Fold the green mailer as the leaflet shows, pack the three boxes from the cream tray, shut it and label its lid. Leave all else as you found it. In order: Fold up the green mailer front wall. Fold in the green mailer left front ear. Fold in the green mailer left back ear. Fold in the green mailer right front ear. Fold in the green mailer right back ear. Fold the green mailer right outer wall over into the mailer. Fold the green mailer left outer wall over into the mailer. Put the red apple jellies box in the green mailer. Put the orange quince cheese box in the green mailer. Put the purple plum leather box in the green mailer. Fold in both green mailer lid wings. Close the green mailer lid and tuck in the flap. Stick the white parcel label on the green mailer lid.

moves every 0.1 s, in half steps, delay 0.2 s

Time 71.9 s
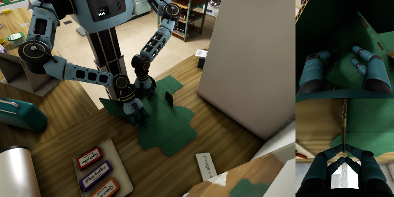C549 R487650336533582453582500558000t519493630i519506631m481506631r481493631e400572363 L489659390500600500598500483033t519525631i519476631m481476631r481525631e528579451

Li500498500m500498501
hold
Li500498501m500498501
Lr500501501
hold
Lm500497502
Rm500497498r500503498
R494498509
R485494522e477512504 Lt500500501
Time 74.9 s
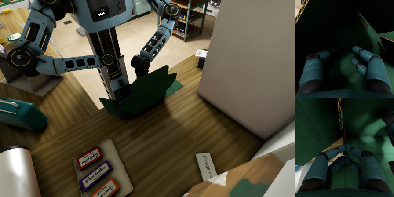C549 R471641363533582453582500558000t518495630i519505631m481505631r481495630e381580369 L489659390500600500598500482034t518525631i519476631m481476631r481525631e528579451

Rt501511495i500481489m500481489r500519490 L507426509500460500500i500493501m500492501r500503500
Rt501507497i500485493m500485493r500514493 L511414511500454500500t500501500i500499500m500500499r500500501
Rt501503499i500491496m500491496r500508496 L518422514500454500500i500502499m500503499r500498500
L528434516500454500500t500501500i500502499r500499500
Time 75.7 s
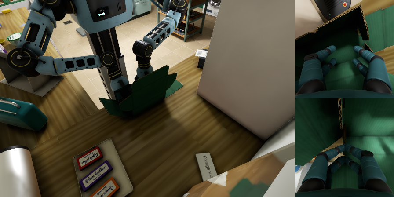C549 R471641363533582453582500558000t518495630i519506631m481506631r481494631e381580369 L494642393500600499598500521041t519529631i519471631m481471631r481529631e537573455

Ri500484492m500485492r500515492 L561498540500456500500
Rt501508496i500483491m500483491r500516491 L556510538500460500500r500499500
Rt501509496i500482491m500482491r500517491 L537522526500472500500t500493499i500510498m500510498r500490498
Rt501510496i500481490m500481490r500518491 L520534515t500495500i500505500m500505500r500495500
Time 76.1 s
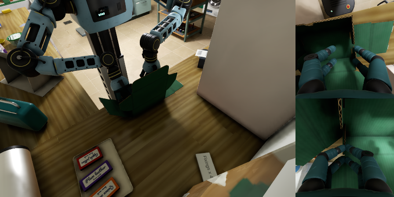C549 R471641363533582453582500558000t518496630i519506631m481505631r481494631e381580369 L502638398500600500589500545042t519529631i519471631m481471631r481529631e543572462

Rt501510495i500479489m500480489r500519490 L506544507t500499500i500502500m500502500r500498500
Rt501511495i500478488m500479488r500521489 L501550503t500491498i500513497m500513497r500486497e491514496
Rt501508496i500482491m500483491r500517491 L497556501t500497500i500503500m500503500r500498500
Rt501504498i500488495m500489495r500511495 L499556502t500490497i500515495m500515495r500485495
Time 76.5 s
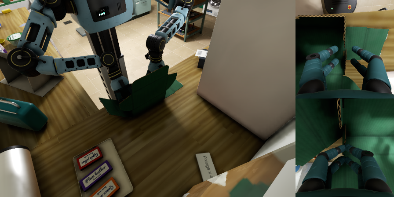C549 R471641363533582453582500558000t518496630i519506631m481505631r481495631e381580369 L507642401500600500583500556031t519524631i519477630m481476630r481523631e545574466

Rt501503499i500490496m500491496r500508496 L499542502t500501501i500496501m500497501r500504501
Rr500509496 Li500495502m500496502
Rt501504499i500488495m500489495r500510495 Lt500504502i500493503
Rt501505498i500487494m500488494r500512494
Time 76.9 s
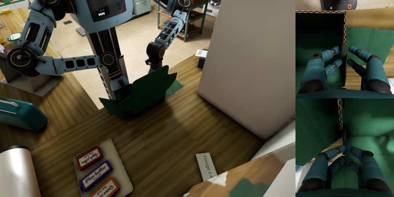C549 R471641363533582453582500558000t518496629i519507632m481506631r481494631e381580369 L507651401500600500583500556015t519517629i519486628m481486628r481514629e543577465

Rt501506497i500486493m500486493r500513493
Rt501507497i500485492m500485492r500514493
Rt501508497i500483492m500484492r500515493 Lt500498499i500503499m500503499r500498499
Ri500482491m500483491r500517492 Lt500495498i500508497m500508497r500493498
Rt501509496i500481490m500482490r500518491 Lt500499500i500502500m500502500r500499500
Rt501510495i500480489m500481489r500519489 Lt500497500i500505499m500505499r500495500
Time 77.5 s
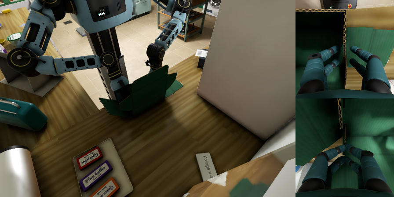C549 R471641363533582453582500558000t518496629i519507631m481505631r481494631e381580369 L507652401500600500583500556025t519520631i519480631m481480631r481520630e543577465

Ri500479488m500479488r500520489 Lt500502501i500498501m500498501r500502501
Rt501506498i500485493m500486493r500514493 Lt500497499i500504499m500504499r500496499
Rt501503499i500490496m500491496r500508496 Lt500499501i500499501m500499501r500500501
Lt500498500i500503500m500503500r500497500
Ri500489495r500509496 Lt500495499i500507498m500507498r500493498
Rt500504499i500488494m500489495r500511495 Lt500499500i500501500m500501500r500499500
Rt500505498i500486493m500487494r500512494 Lt500496499i500505499m500505499r500495499
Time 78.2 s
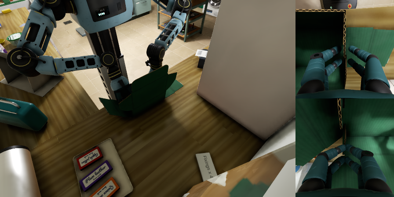C549 R471641363533582453582500558000t518496630i519507632m481506631r481494631e381580369 L507652401500600500583500556016t519516631i519485630m481485630r481515630e543577465

Rt500506497m500486493r500513493 Lt500494498i500508497m500508497r500491497
Rt501507497i500484492m500485492r500515492 Lt500493497i500510496m500509496r500490496
Lt500502501i500498501m500498501r500502501
Rt501503500i500490496m500491496r500509497 Lt500501501i500500501m500501500r500499500
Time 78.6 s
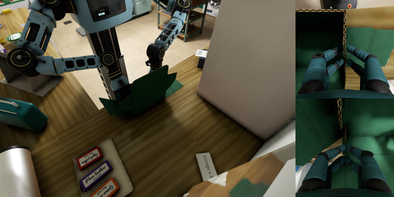C549 R471641363533582453582500558000t518496629i519507632m481505631r481494631e381580369 L507652401500600500583500556005t519511629i519491629m481491629r481510629e543577465

Lt500497499i500505499m500506498r500494498
Rt501503499i500490495r500509496 Lt500495498i500507497m500508497r500492497
Rt501504498i500488494m500489495r500511495 Lt500495498i500507497m500508497r500492497
Rt501505498i500486494m500488494r500512494 Lr500492497
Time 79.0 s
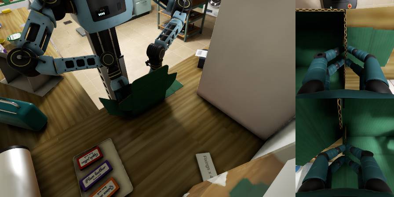C549 R471641363533582453582500558000t518496630i519507632m481506631r481494632e381580369 L507652401500600500583500556002t519511629i519493629m481492629r481509629e543577465

Rt501506498i500485493m500486493r500513493
Rt501506497i500484492m500485492r500515492 L500502500
Rt500507497i500483491m500484492r500516492 L503506497m500508497
Rt500508496i500481490m500483490r500517491 L505514493
Rt500504498i500487494m500488494r500511494 L505520493
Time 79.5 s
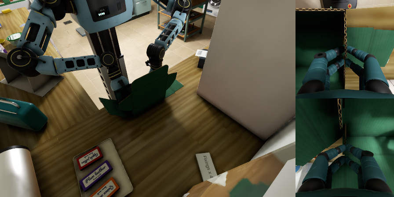C549 R471641363533582453582500558000t518497629i519507632m481506631r481495631e381580369 L507652401500600500583500556000t519509629i519494628m481493629r481508629e543577465

Rt501503499i500490495m500491496r500509496 L505528493
L504532495t500496499
L503532497
Rt500504499i500488495m500489495r500510495 L503530499
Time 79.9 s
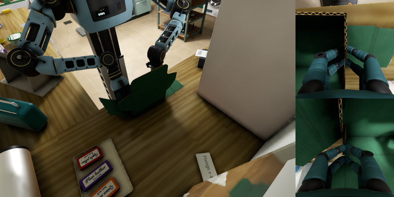C549 R471641363533582453582500558000t518496629i519507632m481506631r481494631e381580369 L508654400500600500583500556000t519509629i519494628m481493629r481508629e542578465

Rt500505498i500487494m500488494r500512494 L500524500
Rt500503499i500491496m500490496r500509496 L499518502
hold
hold
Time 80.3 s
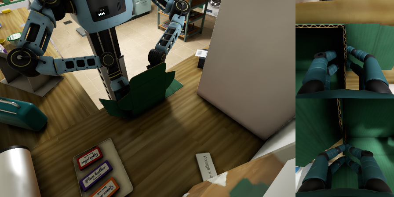C549 R471642363533582453582500558000t519496630i519506631m481506631r481494631e381580369 L508658399500600500583500556000t519509629i519494628m481493629r481508629e541580464

Ri500489495m500489495r500510495 L501508503
Rt500506498i500488494m500488494r500511495
Rt500504499i500491496m500490495r500509496
hold
R502498501t500504498i500491496 Lt500495498i500508497m500511495r500489495
R498484504t500502499i500494497m500494497r500506497 Lt500490496i500514493m500517491r500483491
R495468507t500497500i500501499m500501499r500499499 Lt500490495i500515492m500518490r500482490
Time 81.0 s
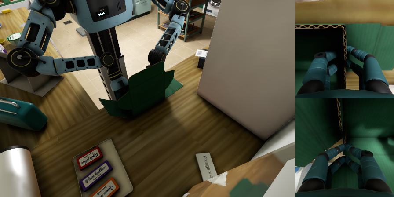C549 R471642363533582453582500558000t519495631i519506631m481506632r481494631e381580369 L508659399500600500583500556000t519509629i519494628m481493629r481508629e541580464

R487458506508498501500t500492501i500508500m500507500r500493500 L501506503t500490495
R477458504519498501500t500494500i500506500m500506500r500495500 L501504503
R460462497532496502500t500493500i500508500m500508500r500492500 L501498503r500482490
R445468491540494503500 L501494503
